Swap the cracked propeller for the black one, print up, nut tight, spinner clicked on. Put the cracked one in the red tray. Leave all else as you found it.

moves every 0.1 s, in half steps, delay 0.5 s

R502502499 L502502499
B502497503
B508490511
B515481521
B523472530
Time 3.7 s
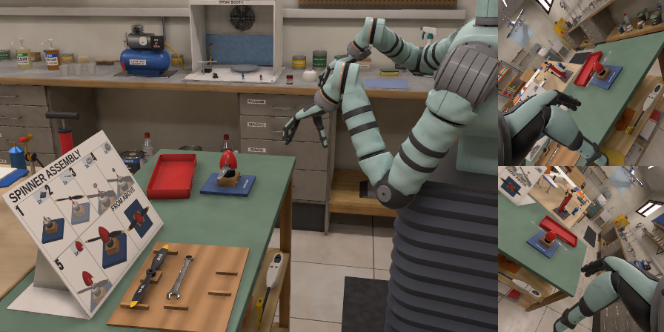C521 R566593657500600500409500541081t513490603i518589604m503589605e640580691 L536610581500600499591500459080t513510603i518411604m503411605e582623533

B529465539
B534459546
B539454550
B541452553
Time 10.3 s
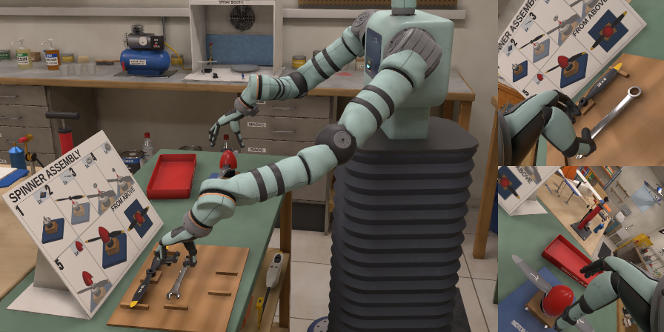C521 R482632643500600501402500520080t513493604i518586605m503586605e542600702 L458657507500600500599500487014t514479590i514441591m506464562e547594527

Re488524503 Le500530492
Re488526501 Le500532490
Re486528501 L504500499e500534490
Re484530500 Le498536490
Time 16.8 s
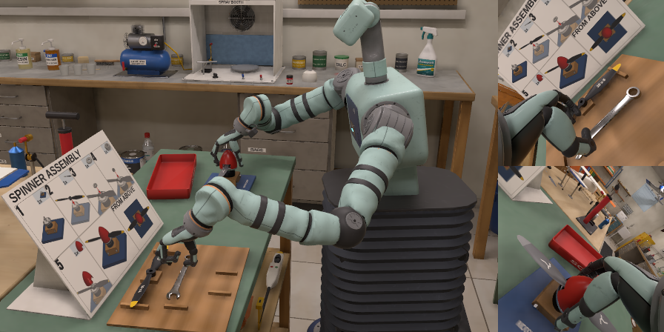C521 R481648644500600500402500519060t513493604i518565606m504566606e521632705 L458656508500600500599500487014t514479590i514441591m506464562e551636509

Rt501524500i499483496
Rt500524499i499483496m500490498
hold
hold
Rm501490497e502500508
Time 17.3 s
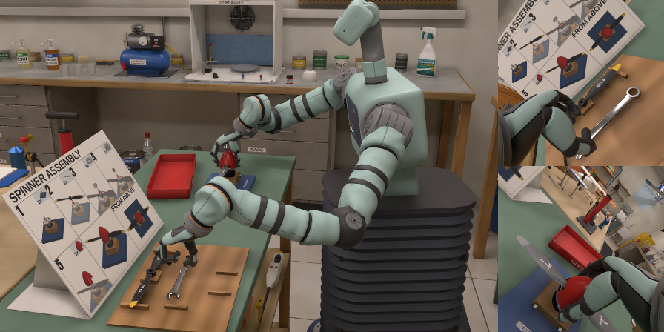C521 R481648644500600500402500519048t513503606i518563605m503564605e521632705 L458656508500600500599500487014t514479590i514441591m506464562e551636509

R507496496
R507494496e498488511
R508490498e497482513
R507486496e495480514
R505484497e494480512
R503480497e494476512
R502476500e493470512
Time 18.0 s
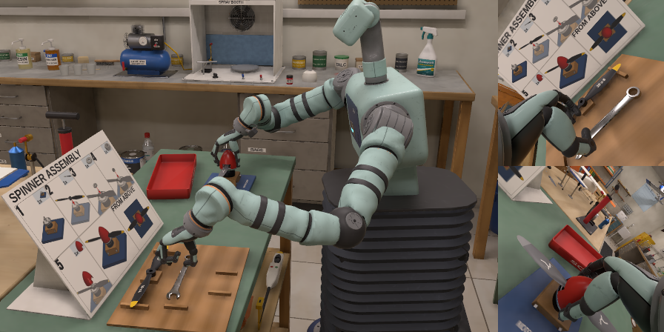C521 R481648644500600500402500519048t513503606i518563605m503564605e520629706 L458657508500600500599500487014t514479590i514441591m506464562e551636509

R504472499e491462512
R503468497e491458512
R503474497e496472509
R503484497
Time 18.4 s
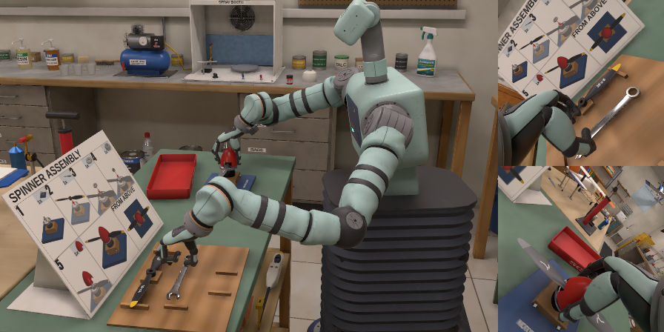C521 R481645643500600500402500519048t512502606i518562605m503563605e518623708 L459656508500600500599500487014t514479590i514441591m506464562e551636510

hold
R503498497
hold
R503500497
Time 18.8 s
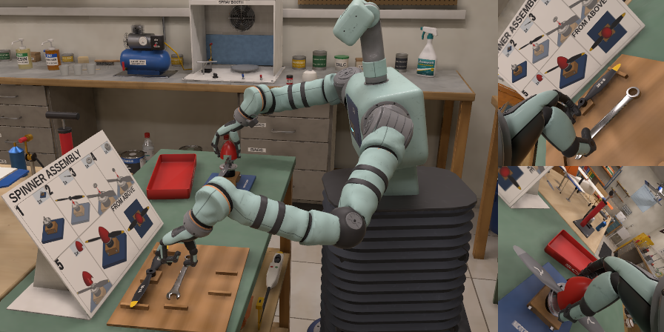C521 R481638644500600500402500519048t512502606i518562605m503563605e515613709 L458656508500600500599500487014t514479590i514441591m506464562e551636509

R503500495t500522499i500486496m500492498
R498500484t500518500i500488497m500493498
R491500469t500515500i500490498m500494499
R481500443t501514501i499492499m500495499
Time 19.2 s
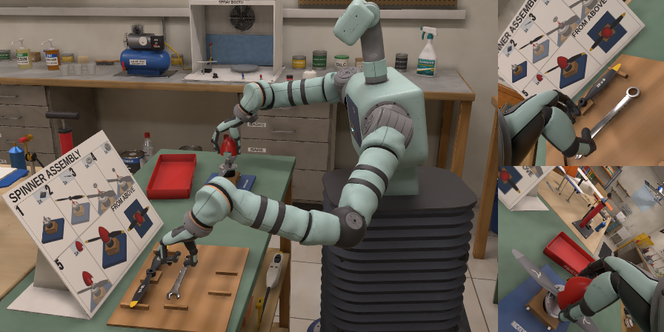C521 R481637644500600500402500519048t512502606i518562605m503563605e515612709 L458656508500600500599500487014t514479590i514441591m506464562e551636509

R471500420t501513501i499493499m500496499
R467500409t501512501e490518412
R465500403t501511501i500493499e495518407
R465500403i500494499
R466504405t500510501m501497499
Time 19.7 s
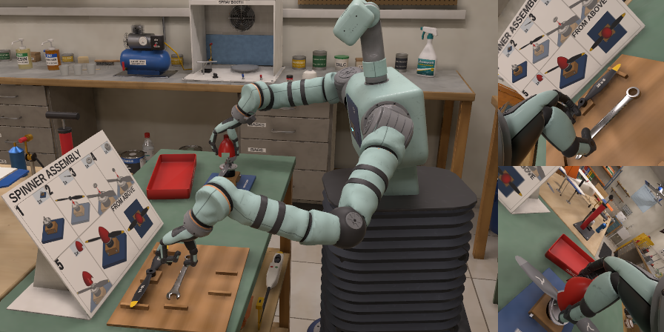C521 R478637637500600501402500520049t512501605i518562605m503562605e513612702 L458656508500600500599500487014t514479590i514441591m506464562e551636509

R468520415
R475540426
R481562443
R486578458
